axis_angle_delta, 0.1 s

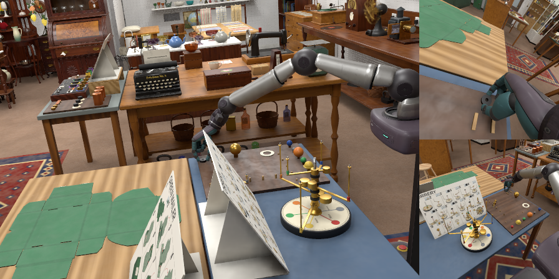R 784 -194 27, 3 23 -97, 99 -13 0, 12, tips 15 28 124, 15 66 125, 7 44 71, -10 40 63, -21 39 57. Base. Camera 773 1422 736, -1 -93 -36, -99 5 -9

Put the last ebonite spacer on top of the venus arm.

position: -0.3 1.1 3.7; rotation: -0.02 -0.27 0.96 1.6; gripper: 0.0; thumb: 0.0 0.7 -0.2; index: 0.1 -0.7 -0.2; middle: 0.0 0.0 -0.2; ring: 0.0 0.0 -0.2; little: 0.1 0.1 -0.2
base: 0.0 0.0 0.0
